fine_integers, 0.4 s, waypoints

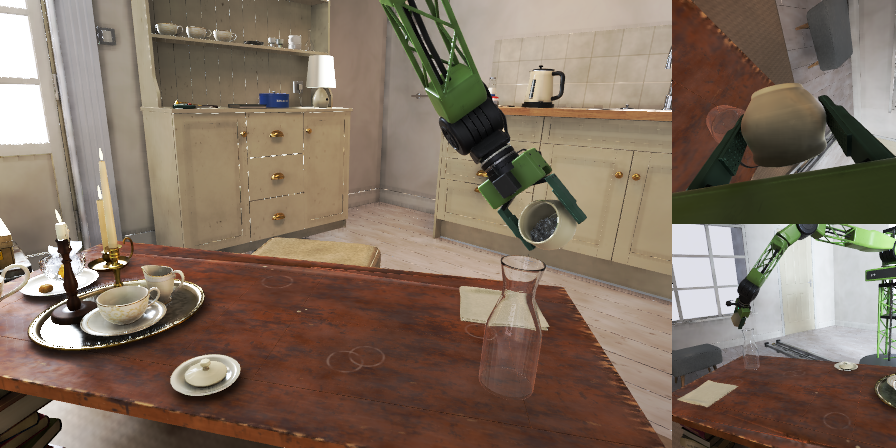R 1080 -365 728, 10 -68 -72, -4 -73 68, 88. Base. Camera 298 -599 944, 68 67 -28, 70 -71 2
107984,-36514,72802,23843,22,1383,8791,0,0,0

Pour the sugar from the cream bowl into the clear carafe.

107367,-36237,72029,22580,-1148,4479,7834,3,1,1
